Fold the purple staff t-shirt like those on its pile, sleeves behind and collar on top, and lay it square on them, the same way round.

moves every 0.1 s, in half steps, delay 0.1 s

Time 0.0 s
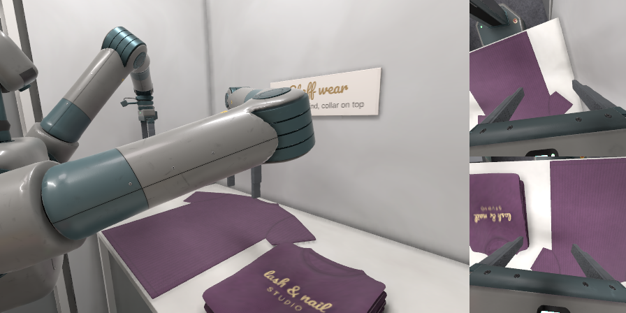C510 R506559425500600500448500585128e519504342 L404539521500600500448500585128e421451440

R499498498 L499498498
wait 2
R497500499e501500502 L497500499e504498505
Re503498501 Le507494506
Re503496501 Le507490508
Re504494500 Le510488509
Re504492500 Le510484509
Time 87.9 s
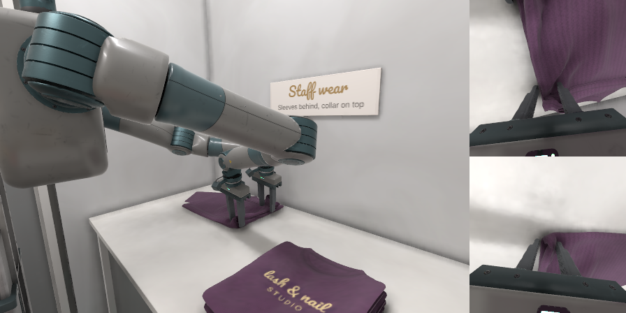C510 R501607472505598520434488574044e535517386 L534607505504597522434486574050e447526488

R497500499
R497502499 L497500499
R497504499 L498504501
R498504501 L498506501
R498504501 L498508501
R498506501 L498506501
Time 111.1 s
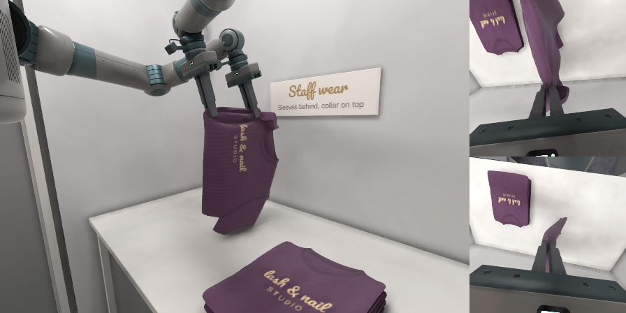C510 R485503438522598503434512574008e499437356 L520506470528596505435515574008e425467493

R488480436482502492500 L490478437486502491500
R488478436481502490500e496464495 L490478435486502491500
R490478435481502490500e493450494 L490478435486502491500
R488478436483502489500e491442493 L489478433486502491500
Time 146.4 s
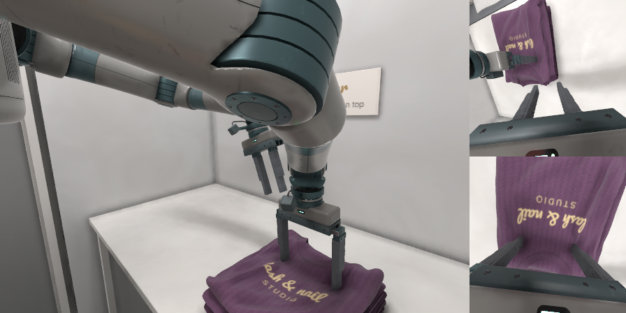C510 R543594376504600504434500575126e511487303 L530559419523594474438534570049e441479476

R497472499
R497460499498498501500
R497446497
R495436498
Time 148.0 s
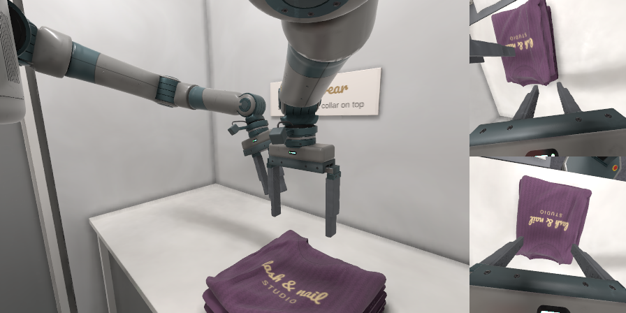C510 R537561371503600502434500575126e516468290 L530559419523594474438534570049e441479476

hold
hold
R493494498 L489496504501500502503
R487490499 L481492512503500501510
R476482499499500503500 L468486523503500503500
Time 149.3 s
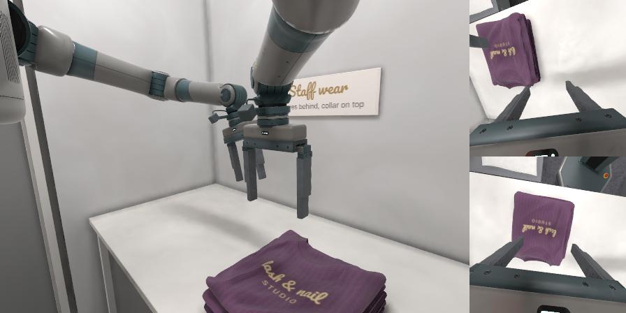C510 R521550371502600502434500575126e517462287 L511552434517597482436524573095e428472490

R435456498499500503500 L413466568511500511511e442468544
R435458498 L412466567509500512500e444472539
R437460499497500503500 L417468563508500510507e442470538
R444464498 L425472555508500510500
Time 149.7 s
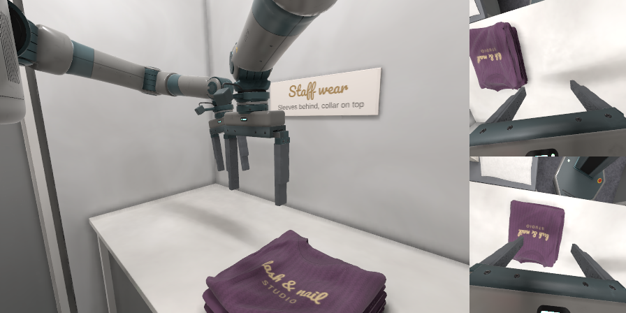C510 R511543371501600501434500575126e517459287 L497547446511599488435516574117e418466498

R452468499 L437476546507502508504
R463476498 L452482536507502506500
R473484498 L466486524
R484490498 L479492512503500503500
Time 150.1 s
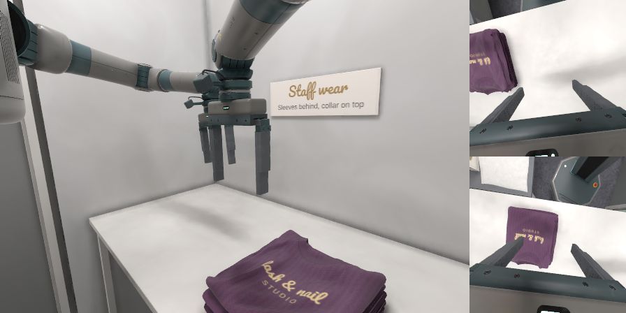C510 R503538371500600500434500575126e517456289 L486543455507599492434510575128e410462503

hold
hold
hold
R497498499
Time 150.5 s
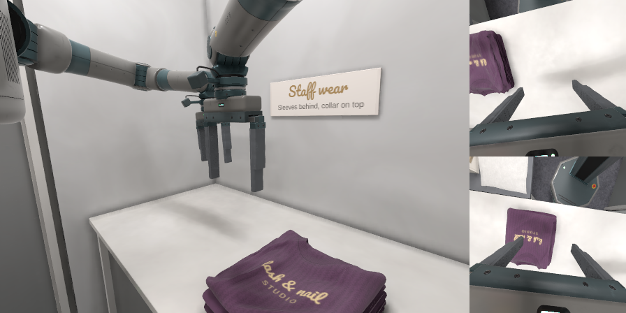C510 R501537371500600500434500575126e517456289 L484542457506600494434509575128e408462504

hold
hold
hold
hold
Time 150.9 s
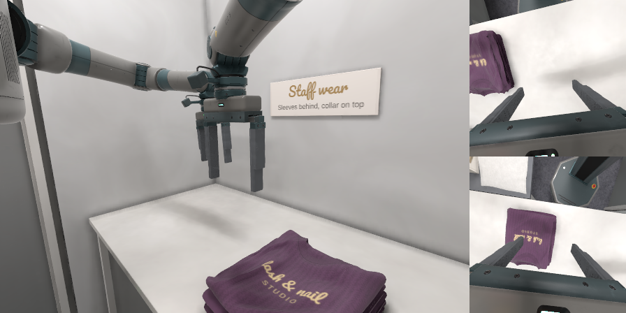C510 R501537372500600500434500575126e517456289 L484542457506600494434509575128e408462504

hold
hold
hold
hold
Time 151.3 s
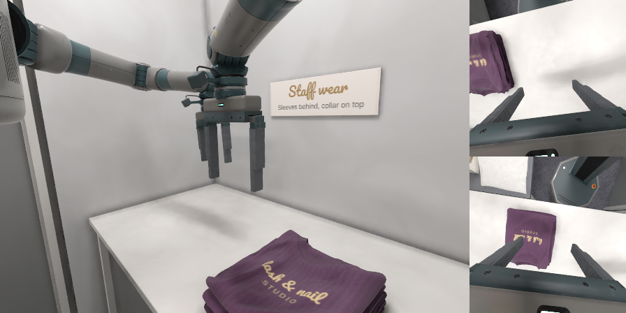C510 R501537372500600500434500575126e517456289 L484542457506600494434509575128e408462504

done
